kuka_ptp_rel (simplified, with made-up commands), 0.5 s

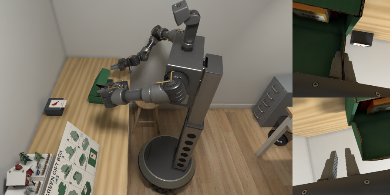R joints 62 52 -111 107 31 -43 71, 614 -273 968, 90 19 -40, -22 97 -3, 17. L joints 66 1 -113 82 -13 -87 126, 622 -8 936, 92 10 -38, -10 99 2, 2. Torso joints 846. Base. Camera 69 969 1976, 13 -69 -71, -97 -24 5

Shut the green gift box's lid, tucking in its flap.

R: PTP_REL {A1 13.82, A2 -5.59, A3 1.50, A4 -6.74, A5 -25.89, A6 18.31, A7 12.74}
R: GRIP(8.4)
L: PTP_REL {A1 -0.03, A2 -0.08, A3 -0.04, A4 -0.08, A5 0.00, A6 -0.02, A7 0.01}
L: GRIP(3.0)
